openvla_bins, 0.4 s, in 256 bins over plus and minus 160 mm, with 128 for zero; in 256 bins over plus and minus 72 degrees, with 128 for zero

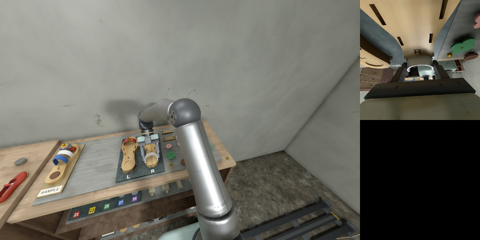R -159 204 660, 16 99 -4, 97 -15 19, 67. Base. Camera 624, 0 -80 -60

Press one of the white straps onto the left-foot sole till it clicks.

127 116 119 129 127 129 117 128 128 128
